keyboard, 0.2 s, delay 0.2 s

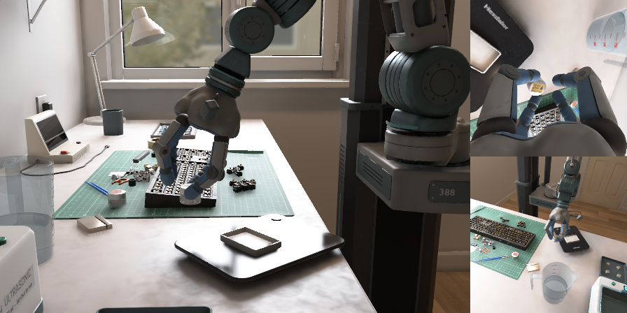R -90 214 788, -43 90 -3, -62 -27 73, 38, tips 0 -34 157, 23 0 153, 0 23 154, -33 0 157. Camera 312, 0 22 98, 100 0 0

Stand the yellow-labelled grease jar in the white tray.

> d27 f1 s24 q8 x15
